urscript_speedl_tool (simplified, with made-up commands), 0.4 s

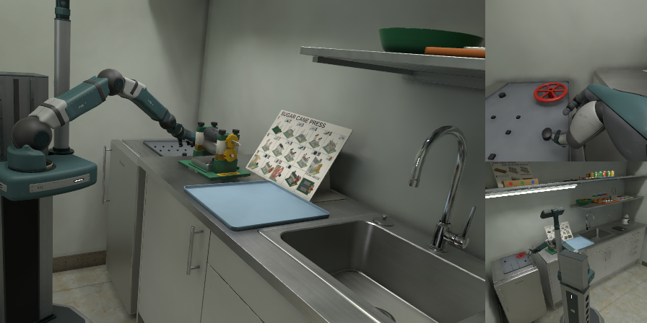R -224 448 1941, -16 73 67, 97 -2 25, 22, tips 15 21 124, 15 72 125, 6 44 74. Base. Camera 1371, 3 25 97, 99 -12 0

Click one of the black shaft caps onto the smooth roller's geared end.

speedl(in_tool([-0.012, -0.001, 0.014, 0.02, 0.00, 0.02]), a=5)
rq_move(196)
set_thumb([0.000, 0.000, 0.000])
set_index([0.000, 0.000, 0.000])
set_middle([0.000, 0.000, 0.000])
set_base([0.000, 0.000, 0.000])
